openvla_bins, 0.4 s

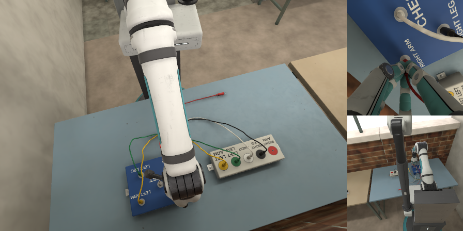R 33 238 564, 5 46 89, 94 -32 11, 9, tips 0 -9 149, 10 -2 152, 8 12 147, -8 12 148, -10 -2 149. Base. Camera 1522, -5 -46 -89

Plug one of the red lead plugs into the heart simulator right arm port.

129 133 137 128 128 128 0 128 135 125 115 133 124 122 120 123 134 119 123 138 131 124 128 128 128
